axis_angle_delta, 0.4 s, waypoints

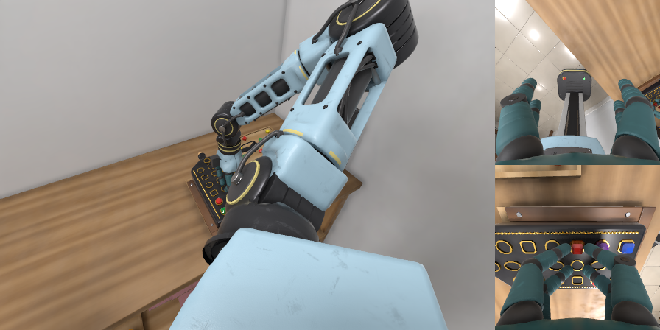R 213 -481 73, 4 4 -100, -68 73 0, 17, tips 19 -17 131, 19 17 131, -19 15 130, -19 -15 130. L 445 -37 347, 0 0 -100, 0 -100 0, 112, tips 19 66 131, 19 -66 131, -19 -66 131, -19 66 131. Base. Head -77 44. Camera 70 -82 564, 15 -70 -70, -98 -22 0

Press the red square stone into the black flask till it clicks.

right position: 0.1 0.0 0.9; gripper: 1.6; thumb: 0.0 0.2 0.0; index: 0.0 -0.2 0.0; middle: 0.0 0.0 0.1; ring: 0.0 0.0 0.1
left position: 0.0 0.0 0.0; rotation: -0.73 -0.68 0.08 0.1
base: 0.0 0.0 0.0
head: 0.1 0.0
